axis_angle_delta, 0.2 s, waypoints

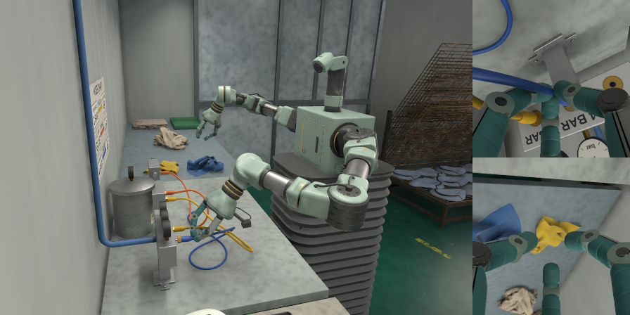R 437 -475 240, 41 -27 -87, 84 -26 48, 31, tips 0 -24 147, 20 12 147, -21 12 147. L 590 269 125, 61 0 -79, 0 100 0, 1, tips 0 11 146, 5 -4 146, -6 -5 147. Base. Camera 730 1090 608, -28 -92 -29, -96 28 3

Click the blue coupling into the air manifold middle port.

right position: 0.0 0.0 0.0; rotation: 0.81 0.58 0.00 0.1; gripper: 3.2; thumb: 0.0 -0.1 0.0; index: 0.0 0.0 0.0; middle: -0.1 0.0 0.0
left position: 1.5 0.0 0.1; rotation: 0.05 -0.97 -0.24 0.4; gripper: 5.0; thumb: 0.0 -3.4 -2.6; index: -3.8 2.3 -4.3; middle: 3.9 2.4 -4.6
